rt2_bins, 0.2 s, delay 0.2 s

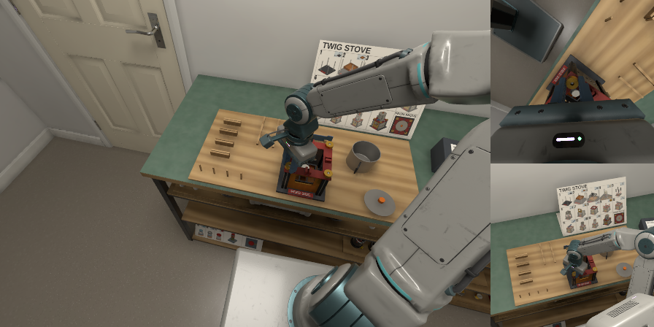R 410 116 145, 0 0 -100, 77 64 0, 23. Camera -6 164 710, 57 11 -81, 19 -98 0

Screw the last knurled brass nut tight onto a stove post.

0 128 128 128 128 128 44 254
